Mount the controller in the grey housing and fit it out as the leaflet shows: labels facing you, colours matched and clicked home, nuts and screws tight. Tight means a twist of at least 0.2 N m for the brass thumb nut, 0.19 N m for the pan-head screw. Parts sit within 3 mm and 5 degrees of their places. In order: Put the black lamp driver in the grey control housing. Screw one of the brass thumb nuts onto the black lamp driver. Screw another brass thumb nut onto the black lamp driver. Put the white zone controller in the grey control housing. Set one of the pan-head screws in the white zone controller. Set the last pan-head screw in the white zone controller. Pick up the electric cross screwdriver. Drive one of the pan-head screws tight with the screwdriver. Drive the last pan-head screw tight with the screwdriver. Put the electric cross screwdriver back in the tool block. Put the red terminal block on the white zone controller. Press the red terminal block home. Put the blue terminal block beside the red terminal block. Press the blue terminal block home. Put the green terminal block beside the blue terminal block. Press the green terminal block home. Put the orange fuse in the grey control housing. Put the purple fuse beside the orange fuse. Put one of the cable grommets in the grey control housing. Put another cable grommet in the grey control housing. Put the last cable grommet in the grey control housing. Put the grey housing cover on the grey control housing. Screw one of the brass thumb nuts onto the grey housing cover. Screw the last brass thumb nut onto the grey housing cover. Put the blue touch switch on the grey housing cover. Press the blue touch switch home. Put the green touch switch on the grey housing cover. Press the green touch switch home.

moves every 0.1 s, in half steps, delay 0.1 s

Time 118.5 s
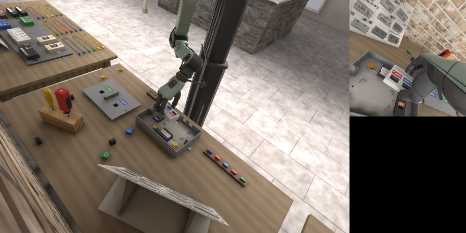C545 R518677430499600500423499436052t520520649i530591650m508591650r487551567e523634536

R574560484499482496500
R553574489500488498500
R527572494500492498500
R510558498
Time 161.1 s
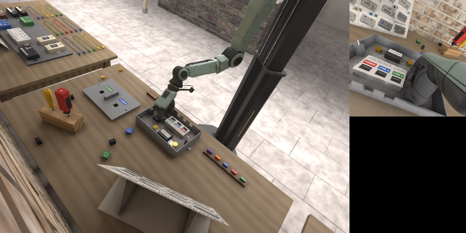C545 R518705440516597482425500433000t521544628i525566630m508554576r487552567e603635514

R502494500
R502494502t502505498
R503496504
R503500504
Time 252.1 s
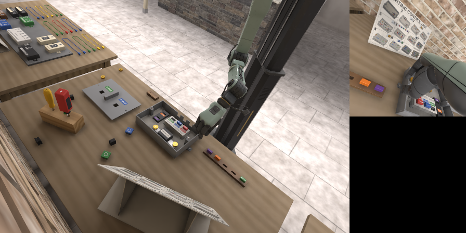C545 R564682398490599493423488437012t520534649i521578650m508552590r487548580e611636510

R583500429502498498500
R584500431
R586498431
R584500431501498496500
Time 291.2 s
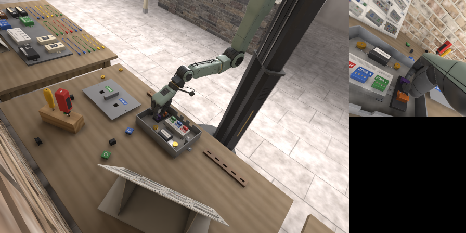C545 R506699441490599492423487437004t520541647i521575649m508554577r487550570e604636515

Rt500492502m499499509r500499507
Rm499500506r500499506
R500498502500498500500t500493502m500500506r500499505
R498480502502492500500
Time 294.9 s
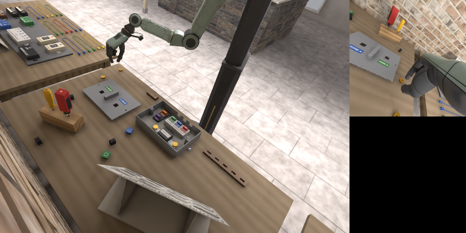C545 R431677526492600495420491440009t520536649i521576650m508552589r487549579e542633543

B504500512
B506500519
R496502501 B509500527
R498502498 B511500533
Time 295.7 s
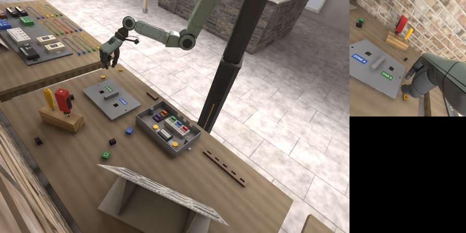C545 R427677506493600494430491429009t520536649i521576650m508552589r487549579e534633539

B520501558
B521501561
B522501563
B523501566
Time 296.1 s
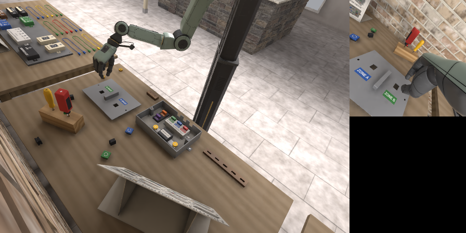C545 R426677482494600493444491417009t520536649i521576650m508552589r487549579e526633533

B523501568
R500500498 B524501569
B524501569
B523502569
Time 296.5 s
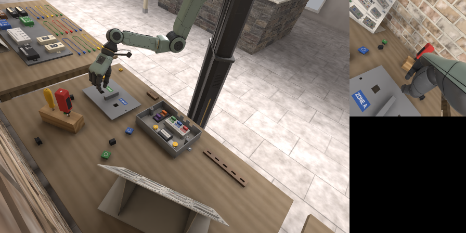C545 R430677454495600492462491408009t520536649i521576650m508552589r487549579e517633525

B523502568
B522501564
B521501560
B520501558
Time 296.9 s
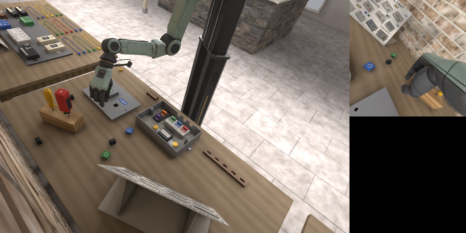C545 R439677428497600491482491402009t520536649i521576650m508552589r487549579e510633515

B519501554
B517501548
R500500502 B515501543
R498498502 B513501537
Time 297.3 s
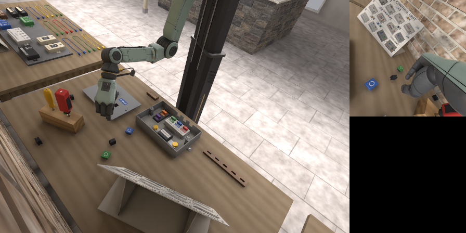C545 R451677408499600491498491400009t520536649i521576650m508552589r487549579e506633506

B511501531
B509501524
B506501517
R498500502 B504501510
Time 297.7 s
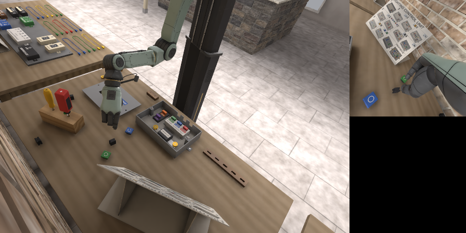C545 R459677397500600491508491401009t520536649i521576650m508552589r487549579e504633500

B502500504
hold
hold
R496514499500488500500t500497500i500503500
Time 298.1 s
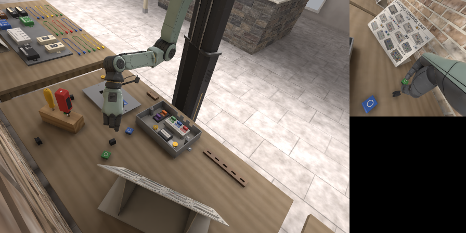C545 R461677395500600491510491401009t520536649i521576650m508552589r487549579e504633499

R489528496502476500500t500495500i499505500
R484536493502470500500t500496500
R482540492502466500500
R482540494502464500500
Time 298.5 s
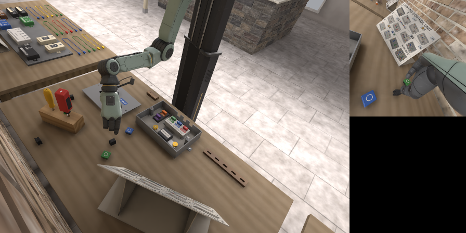C545 R459682395501600492525491404015t519532649i520580650m508553589r487549579e500631494

R485536495500466500500
R489530496500474500500
R491522496500480500500
R496510499
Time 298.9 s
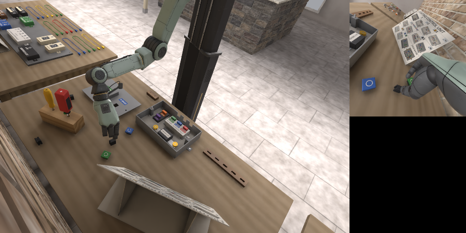C545 R455691394503600493548492413016t519532649i520581650m508553589r487549579e491627486

R500502500500498500500
hold
R500500500
hold
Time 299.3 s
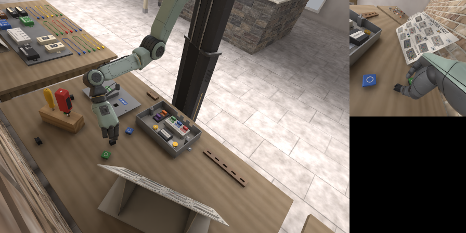C545 R455692393504600493552492415016t519532649i520581650m508553589r487549579e489625484

hold
hold
hold
R498520500500498500500
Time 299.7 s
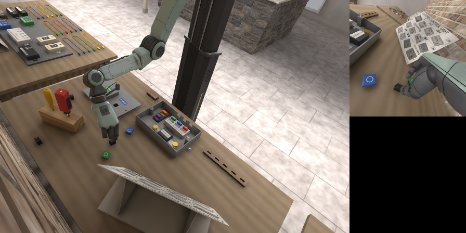C545 R455692393504600493552492415016t519532649i520581650m508553589r487549579e489625484

R496540501
R496542501
R498534500
R500526500
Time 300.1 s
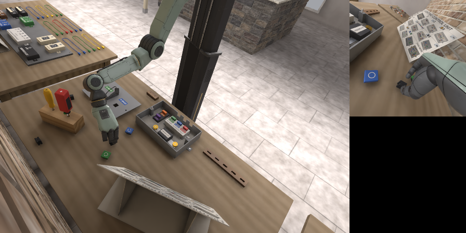C545 R454699394504600493553492416016t519532649i520581650m508553589r487549579e487624483

R502520502
hold
R500502500
hold
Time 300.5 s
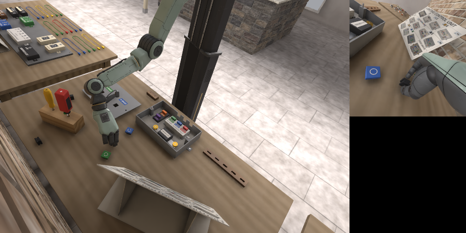C545 R454703394504600493553492416016t519532649i520581650m508553589r487549579e486623482

hold
Rt500504500i500497500
Rt500507500i501494500
Ri501493500
Rt500506500i501493500
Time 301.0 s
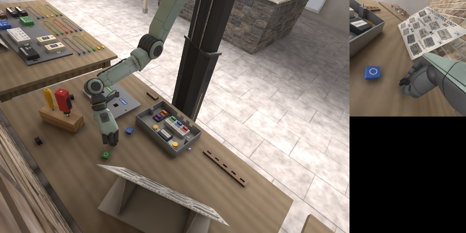C545 R454703394504600493553492416009t519536649i521577651m508552589r487549579e486623482

Rt500505500i501494500
Rt500505500i501494500
Rt501505498i501494498
Rt501514495i502486495m500500497r500500497
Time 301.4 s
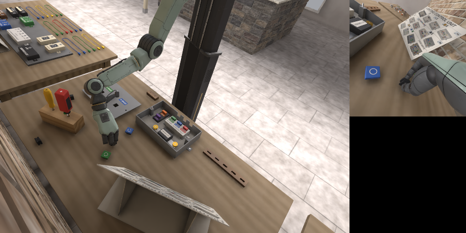C545 R454703394504600493553492416004t520539650i521572651m508552589r487549579e486623482

Rt502522492i503479491m500500496r500500496
Rt502523491i503478491
Rt502523492m500500496r500500497
Ri504478492m500500496r500500497
Rt503523492m500500496r500500497
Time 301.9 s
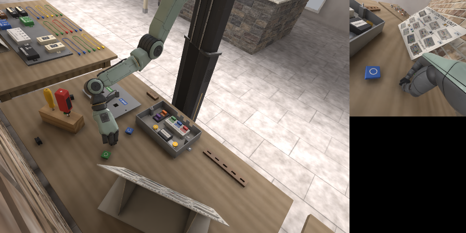C545 R454703394504600493553492416002t519541648i521571650m508553585r487549575e486623482

Rm500500496r500501497
Ri504478491m500500496r500501497
R500494500
R500464500m500500497r500501497
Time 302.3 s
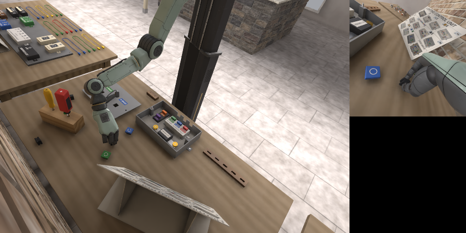C545 R454703394504600493553492416002t519541648i522571650m508553580r487549571e486623482

R502434502
R516428507502506500500m500501498r500501498
R529436512502512500500
R540446516502516500500r500501499
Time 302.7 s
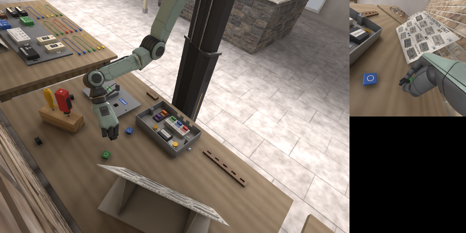C545 R456692394504600493551492415002t519541648i523570650m508553577r487550568e490626485

R557462521502524500500
R573478527502530500500
R585488533502534500500
R587496535500538500500
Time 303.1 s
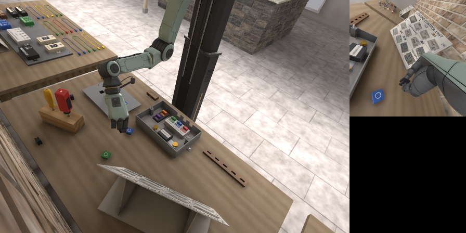C545 R468683399502600494536494407002t519541648i523570650m508554576r487551568e503633497

R587500535500538500500t504523492
R587502535500536498500
R585502533500534500500
R580500530500532500500
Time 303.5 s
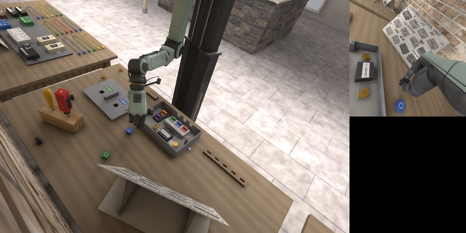C545 R487682406500600494507494400002t520540648i523570650m508554576r487551567e518636516

R576500529500530500500
R573502527500530500500
R569500526500530498500
R567500525500528498500
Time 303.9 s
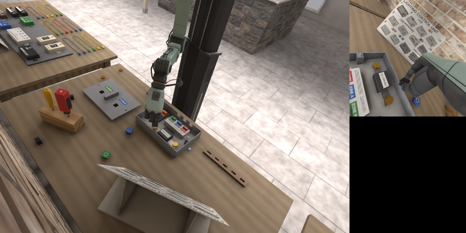C545 R504682413498600495483494402002t520540648i523570650m508554576r487551567e521635530

R565502525500526500500t505524492
R565502525500526500500
R565500525500528498500
R564500523500528498500
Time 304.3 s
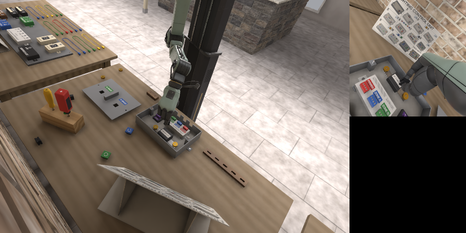C545 R519683418496600494463493407002t521541649i523570650m508554576r487551567e517635536

R565500525500526500500
R567500525500528500500
R569502526502530498500
R575508527502530498500
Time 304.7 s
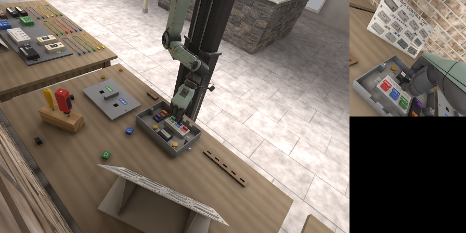C545 R533682424495600493444491418002t521541649i523571650m508554576r487551567e513635532

R577514527502530500500
R562524522502526500500
R540528516502518500500
R518518508
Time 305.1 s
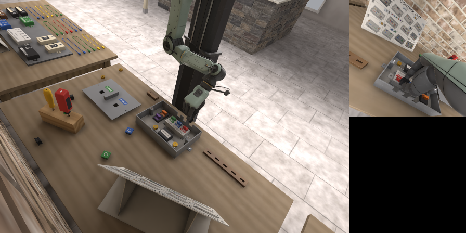C545 R549685429493600493427490432002t521541649i523571650m508554576r487551567e516636522

R505506503504502497500
hold
hold
hold
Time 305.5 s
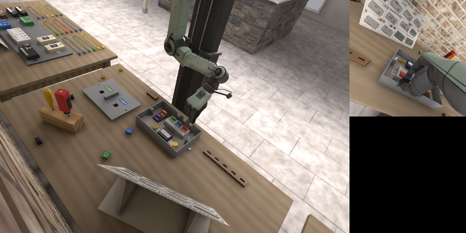C545 R551688431493600495424492435002t521541649i523571650m508554576r487551567e518636521

hold
hold
hold
R500502500
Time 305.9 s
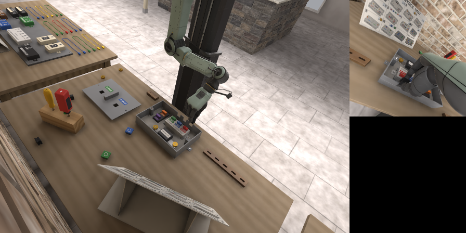C545 R551688430494600495424492435002t521541649i523571650m508554576r487551567e518636521

R500508500502502502500
R502512500
R502510500
R500510500
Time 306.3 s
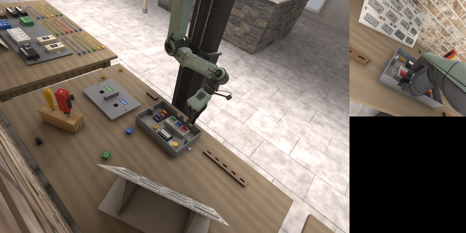C545 R551689430493600496424492436002t521541649i523571650m508554576r487551567e518636520

R500514500
R500512500
R500510500
R500510500
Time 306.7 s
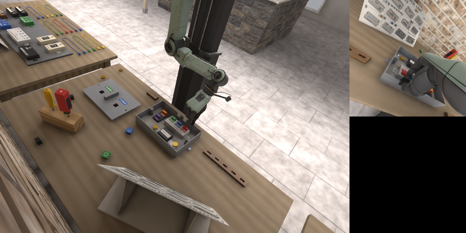C545 R551692430493600496424492436002t521541649i523571650m508554576r487551567e518636520

R500510500
R500510500
R500510500
R500510500
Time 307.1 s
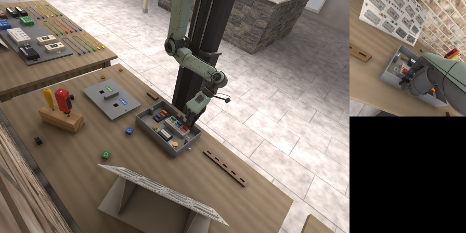C545 R551694430493600496424492436002t521541649i523571650m508554576r487551567e518636520

R500512500
R500512500
R500508500
R500500500
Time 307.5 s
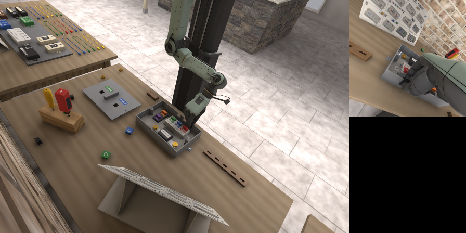C545 R551696430493600496424492436002t521541649i523571650m508554576r487551567e518636520

hold
hold
hold
hold
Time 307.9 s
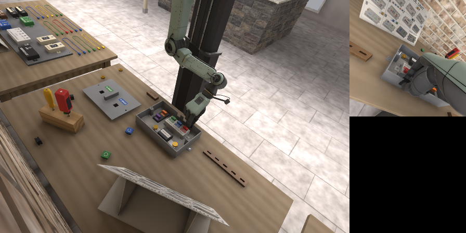C545 R551696430493600496424492436002t521541649i523571650m508554576r487551567e518636520

hold
Rt503516495i501484495
Rt501505499i500495499
Rt500499500i501500500
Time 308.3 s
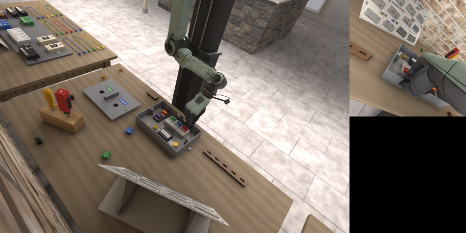C545 R551696430493600496424492436003t521541649i522571650m508554576r487551567e518636520

Ri501500500
Rt500499500i500500499
Ri500501500
Rt500497500i500503500
Rt500493499i499507499m500499504r500498504
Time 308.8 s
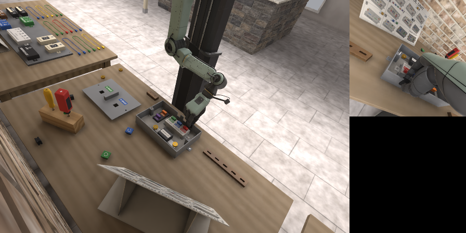C545 R551696430493600496424492436006t521539649i523573650m508554576r487551567e518636520

Rt499494499i498506499m500500507r500499506
Rt499497500m500500507r500499507
Ri499501500m499500507r500499507
Rm499499506r500499506
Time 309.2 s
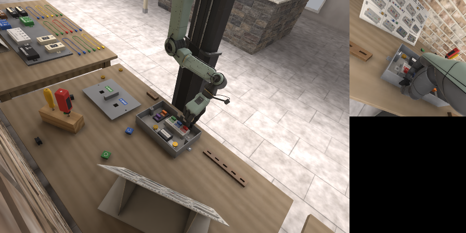C545 R551696430493600496424492436015t520533648i521580650m508553582r487550573e518636520

R500498500m500499505r500499504
Ri499499500m500500503
R496492501m500500502
R487468497502500502500r500500501
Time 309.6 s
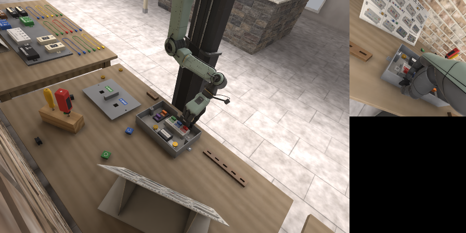C545 R551696430493600496424492436014t520533649i521580650m508552588r487549579e518636520

R471446490
R443448479505500503500
R417462473506500507500
R404470469506500507500
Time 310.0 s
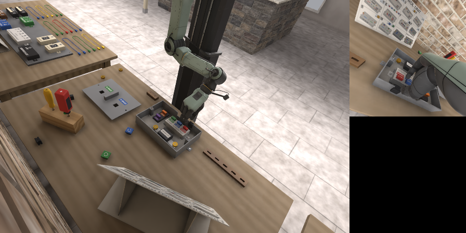C545 R544687428492600498424493435014t520533649i520579650m508552589r487549580e518636521

R402474470506502507500
R404476469506502507500
R404474469506500509500
R404474469506500509500
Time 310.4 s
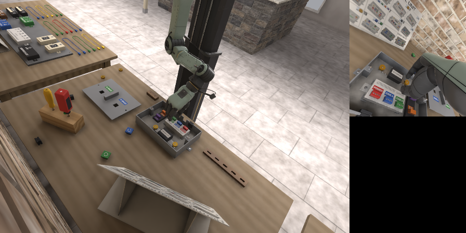C545 R523680422488599504424494435014t520533649i520579650m508552589r487549580e518636522

R403474467506500509500
R403474467504500509500
R403476467504502509500
R403474467506502509500
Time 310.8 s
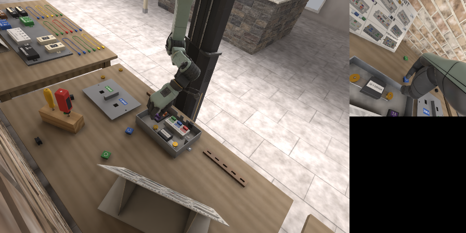C545 R501675415484598509424493435013t520533649i520579650m508552589r487549580e519636517

R403474467506500507500
R403474467506500507500
R403474467506500509500
R403474467506500509500
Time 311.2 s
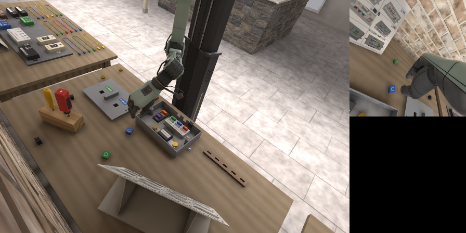C545 R479669409480597514424493435013t520533649i520579650m508552589r487549580e518635507

R403476467506500509500
R403476467506500507500
R403474467506500507500
R403474467506500509500
